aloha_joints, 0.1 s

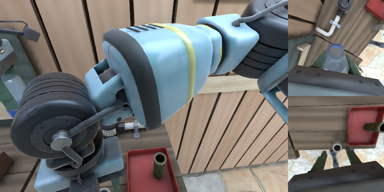R joints 150 10 -97 113 -69 79 -81, 373 23 875, 0 0 -100, 0 -100 0, 60. L joints 160 25 -113 74 -58 93 137, 594 181 992, 0 0 -100, -100 -7 0, 57. Torso joints 264. Base. Camera 240 -28 1182, 77 -26 -58, -32 -95 0
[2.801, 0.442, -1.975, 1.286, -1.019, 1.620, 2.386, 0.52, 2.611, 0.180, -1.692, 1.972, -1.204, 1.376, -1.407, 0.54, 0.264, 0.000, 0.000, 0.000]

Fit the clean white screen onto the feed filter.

[2.801, 0.442, -1.975, 1.286, -1.019, 1.620, 2.386, 0.43, 2.604, 0.181, -1.697, 1.979, -1.215, 1.368, -1.404, 0.54, 0.264, 0.000, 0.000, 0.001]
